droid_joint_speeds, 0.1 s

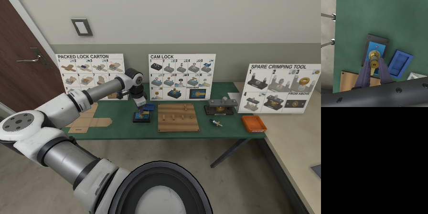R joints -70 95 96 112 87 82 -159, 685 114 86, -1 0 -100, 88 47 -1, 19. Torso joints 646. Base. Head 0 50. Camera 247 0 633, 64 0 -77, 0 -100 0

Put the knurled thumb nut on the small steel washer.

[0.01, -0.02, 0.04, 0.00, 0.04, -0.02, -0.01, 1.00, 0.000, 0.000, 0.000, 0.00, 0.00, 0.00]
